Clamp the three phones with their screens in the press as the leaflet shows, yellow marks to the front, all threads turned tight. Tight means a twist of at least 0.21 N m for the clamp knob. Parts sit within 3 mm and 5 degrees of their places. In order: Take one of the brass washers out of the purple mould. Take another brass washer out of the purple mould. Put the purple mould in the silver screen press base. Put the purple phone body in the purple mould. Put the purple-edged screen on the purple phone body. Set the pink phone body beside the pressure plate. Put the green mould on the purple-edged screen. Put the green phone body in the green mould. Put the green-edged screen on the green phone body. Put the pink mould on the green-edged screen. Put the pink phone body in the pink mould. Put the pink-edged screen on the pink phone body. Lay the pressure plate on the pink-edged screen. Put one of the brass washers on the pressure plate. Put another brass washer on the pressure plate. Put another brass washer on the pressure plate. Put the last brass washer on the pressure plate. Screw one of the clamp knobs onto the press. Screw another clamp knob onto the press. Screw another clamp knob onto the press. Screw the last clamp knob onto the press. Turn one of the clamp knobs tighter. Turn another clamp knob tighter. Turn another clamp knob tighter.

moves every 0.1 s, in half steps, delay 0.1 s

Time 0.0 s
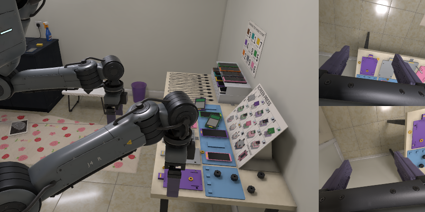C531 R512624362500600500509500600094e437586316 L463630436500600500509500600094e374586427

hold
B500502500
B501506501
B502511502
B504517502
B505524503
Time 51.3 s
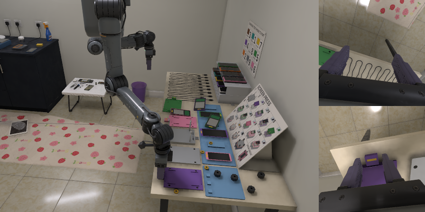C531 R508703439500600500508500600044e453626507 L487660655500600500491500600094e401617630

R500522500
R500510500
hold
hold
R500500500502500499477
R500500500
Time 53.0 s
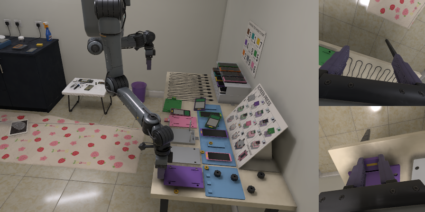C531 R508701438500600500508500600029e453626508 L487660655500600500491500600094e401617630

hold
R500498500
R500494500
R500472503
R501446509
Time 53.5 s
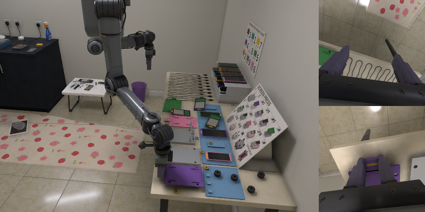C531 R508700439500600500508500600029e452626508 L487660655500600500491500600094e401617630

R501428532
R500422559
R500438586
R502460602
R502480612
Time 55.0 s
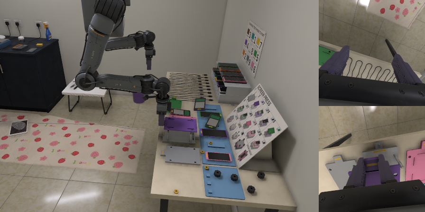C531 R509681510500600499508501600029e418620509 L487660655500600500491500600094e401617630

hold
hold
hold
R500502497
R500506497
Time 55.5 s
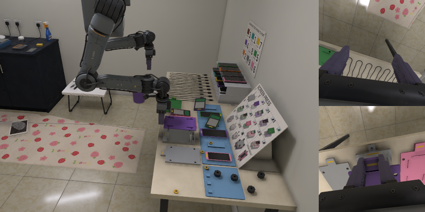C531 R509683514500600500509500600029e418620508 L487660655500600500491500600094e401617630

R502510499
R500510500
R500510500
R500510500
R500510500
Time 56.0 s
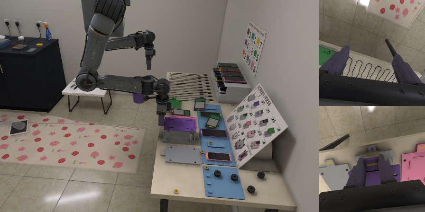C531 R509686513500600500508500600029e419620509 L487660655500600500491500600094e401617630

R502510499
R502510499
R500510500
R500510500
R499510498
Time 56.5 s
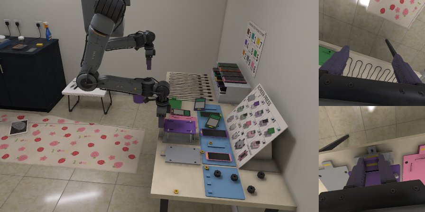C531 R509689513500600500508500600029e419620510 L487660655500600500491500600094e401617630

R502510499
R502510499
R502508499
hold
hold
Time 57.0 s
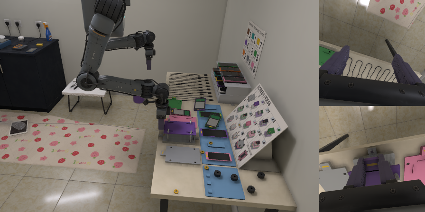C531 R509691513502600500508500600029e419620510 L487660655500600500491500600094e401617630

hold
R498520501
R498540501
R500544500
R503538500
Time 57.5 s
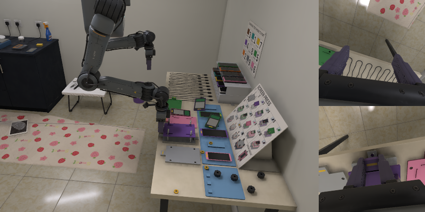C531 R509698513500600500508500600029e421621512 L487660655500600500491500600094e401617630

R500528500e508502514
R500516500
R500506500
R502502499
hold
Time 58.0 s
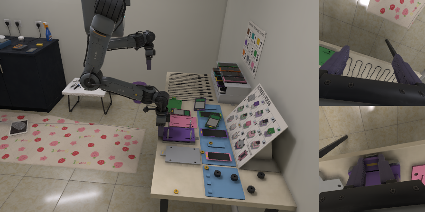C531 R509703513500600500508500600029e422621514 L487660655500600500491500600094e401617630

hold
R500500500500500500515
hold
hold
hold
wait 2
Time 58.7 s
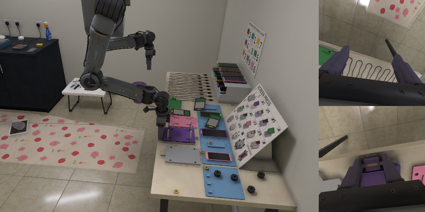C531 R509703513500600500508500600044e422621514 L487660655500600500491500600094e401617630

R500496500
R500480500
R500458500
R500430500
R500412500
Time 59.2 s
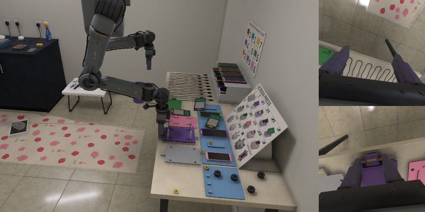C531 R509693513501600500508500600044e420621511 L487660655500600500491500600094e401617630

R500418500
R500438500
R500466500
hold
hold
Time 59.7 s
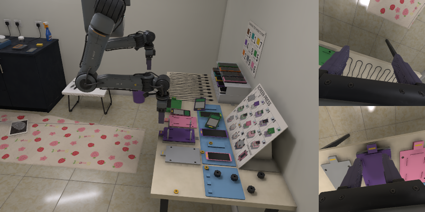C531 R509680513501600500508500600044e419620506 L487660655500600500491500600094e401617630

R500500500
B500501500
B502508504
B505520511
B509534519
B511546526
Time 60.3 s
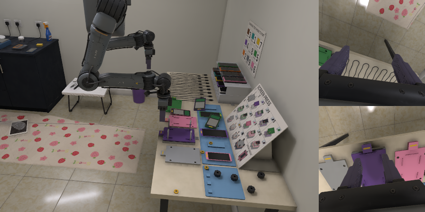C531 R512679523500600500505500600044e422620514 L485661664500600500488500599094e400617637

B513554530
B514557531
B513555530
B512549527
B510540522
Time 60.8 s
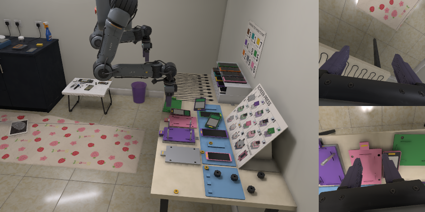C531 R520680564500600500494500600044e432620543 L478660700500600500477500597094e397617663

B507527515
B503513507
hold
hold
hold
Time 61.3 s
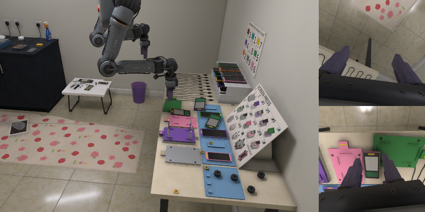C531 R522680573500600499491501600044e434620551 L475660708500600500474500597094e395617669

hold
hold
hold
R525500510500484500540
R552500521500464500540
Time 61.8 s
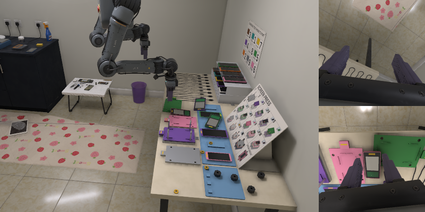C531 R523680574500600500486500599044e436621551 L475660708500600500474500597094e395617669

R580498532500446500540
R596500538500436500540
R604500541500430500535
R604498541500428500500
R601500540500430500500
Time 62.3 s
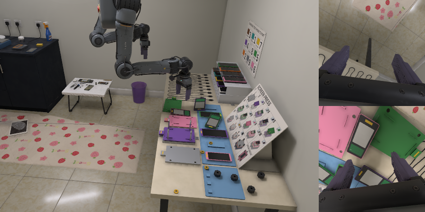C531 R549680584500600500432500574087e461626560 L476660709500600500474500597094e395617669

R601502540500432500500
R599508539500434500500
R591514536500440500500
R563526525499456498500
R533532513501476497500
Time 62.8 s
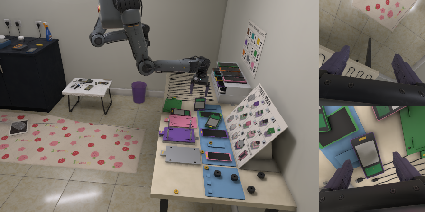C531 R574683594500600499403500525087e488622567 L476660709500600500474500597094e395617669

R511524504502490499500
hold
hold
hold
hold
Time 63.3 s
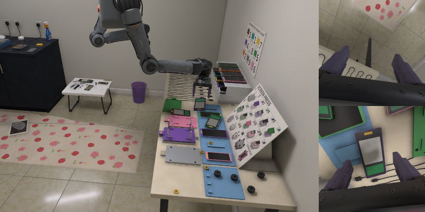C531 R575686594500600500402500521087e490622567 L476660709500600500474500597094e395617669

R500502500
R500512504498500496500
R502528513498500487500
R501546520498502483500
R501556521499502480500
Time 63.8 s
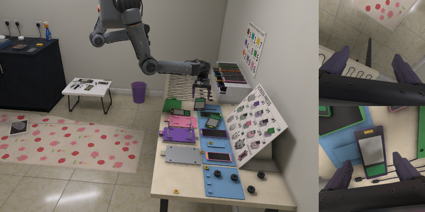C531 R575692597508600499403508521087e489622564 L476660708500600500474500597094e395617669

R504554518498500483500
R504544509
R505532502501500497500
R505522502
R501514502
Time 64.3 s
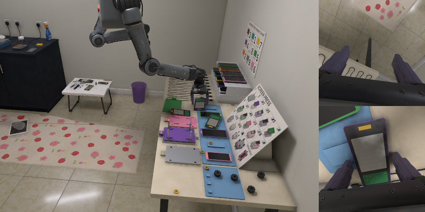C531 R577703599515599498404515521087e491621562 L476660708500600500474500597094e395617669

hold
R500500500
hold
hold
R500500500500500500478
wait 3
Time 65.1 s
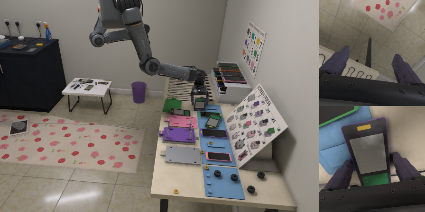C531 R577704599515599498404515521078e491621562 L476660709500600500474500597094e395617669

hold
hold
R500492500
R500478500
R497456499
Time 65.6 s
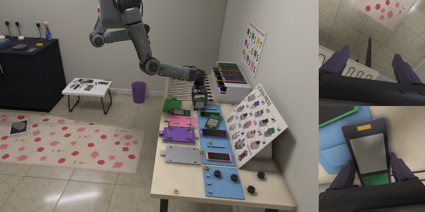C531 R576702599515599498404515521073e490622562 L476660709500600500474500597094e395617669

R500428500
R495412489500504500500
R486412471500514500500
R474434446499526503500
R461468419500538504500
